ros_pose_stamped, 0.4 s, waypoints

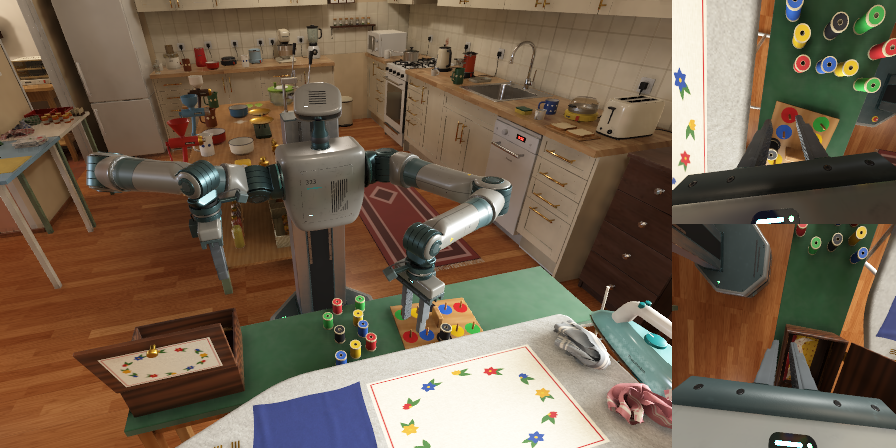R 455 -368 1036, 0 1 -100, 100 1 0, 20. L 634 93 889, 0 0 -100, -96 -29 0, 43. Base. Camera 1237 -273 1633, -81 22 -54, 28 96 -3
right_pose: {position: {x: 0.4546, y: -0.3677, z: 1.0355}, orientation: {x: -0.702, y: -0.712, z: -0.005, w: 0.002}}
right_gripper: {position: 0.0197}
left_pose: {position: {x: 0.6345, y: 0.0927, z: 0.8892}, orientation: {x: -0.803, y: 0.595, z: 0.001, w: 0.003}}
left_gripper: {position: 0.0433}
base: {forward: 0.0000, left: 0.0000, turn_left: 0.000}

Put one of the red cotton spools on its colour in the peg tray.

right_pose: {position: {x: 0.4546, y: -0.3676, z: 1.0356}, orientation: {x: -0.702, y: -0.712, z: -0.005, w: 0.003}}
left_pose: {position: {x: 0.6146, y: -0.0168, z: 0.8789}, orientation: {x: -0.933, y: 0.360, z: 0.001, w: -0.001}}
